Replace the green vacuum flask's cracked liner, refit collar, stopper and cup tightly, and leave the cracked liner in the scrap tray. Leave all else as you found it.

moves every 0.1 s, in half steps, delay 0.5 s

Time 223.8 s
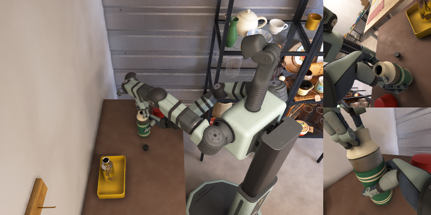C549 R474841509415542469466499594068t513498605i517582607m503575607r490576603e580793531 L474813509501600500440500580040t513488605i520436605m506436605r492464547e498745475

L502498499500426500500t500502500i500498500m499499500
L502498499500406500500t500506500i500494500m500495500r500500501
L502498499500396500500t500507500i499491500m500492500r500501504
L504498499500394500500t500505500i499493500r500500505
L504496499500394500500i500497500m500497500r500500505
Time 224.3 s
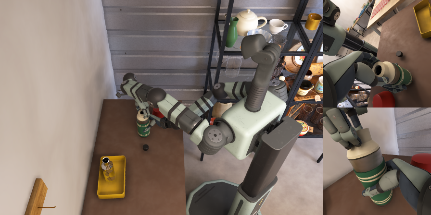C549 R474841509415542469465499594068t513498605i517582607m503575607r490576603e580793531 L474813509500600500428500569043t513489605i520434605m506433605r492465547e496745474

L503496501500396500500r500501505
L503498501500396500500i500501500e496448432
L502498499500396500500
L504498499500394500500t500499500
L504498499501394502500
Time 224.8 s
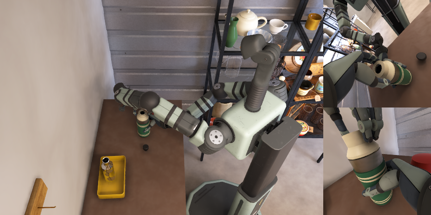C549 R474841509415542469465499594068t513498605i518582607m504575607r490576603e580793531 L474813509500600500403500474058t513496605i520425605m506425605r492465552e489732456

L502498499501394502500
L502498499501396502500
L502498499500396500500
L503498501500396500500
L503498501501400502500
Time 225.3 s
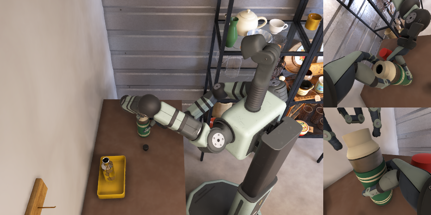C549 R474841509415542469465499594068t513498605i518582607m504575607r490576603e580793531 L474813509500600499471500404058t513496605i520426605m506425605r492466555e491718439

L503498501501402502500
L503500501501418502500
L503500501500438500500
L502498499502462499500
hold
